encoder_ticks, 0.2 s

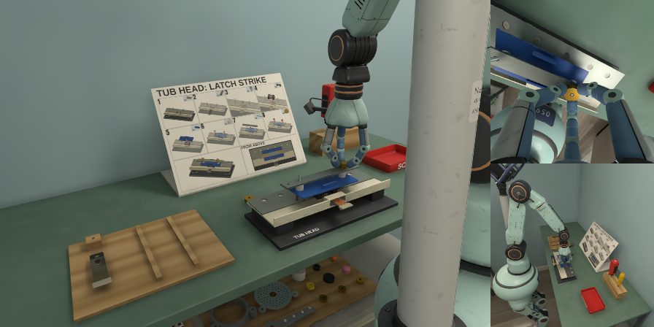R joints 8 5 137 2 33 85, 308 -46 114, 0 0 -100, -8 -100 0, 19, tips 0 -18 146, 15 8 146, -15 9 146. Torso joints 305. Base. Camera -227 493 422, 82 -43 -39, -48 -88 -4
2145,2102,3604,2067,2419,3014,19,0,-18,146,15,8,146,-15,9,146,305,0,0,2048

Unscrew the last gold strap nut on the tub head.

2143,2099,3606,2063,2421,2687,4,0,-7,140,0,0,137,0,0,137,305,0,0,2048
